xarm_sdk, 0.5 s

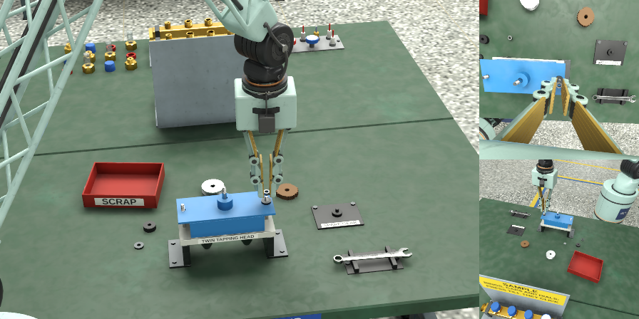R 40 -696 174, 0 0 -100, -67 -74 0, 12. Base. Camera -879 233 1137, 60 -56 -57, -69 -72 -3
arm.set_servo_cartesian([39.6, -695.9, 173.7, 179.7, -0.1, -42.4])
arm.set_gripper_position(56)
base.move(0.0, 0.0, 0.0)

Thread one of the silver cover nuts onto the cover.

arm.set_servo_cartesian([42.6, -699.2, 157.8, 179.7, -0.1, -42.4])
arm.set_gripper_position(2)
base.move(-0.2, -0.1, 0.0)
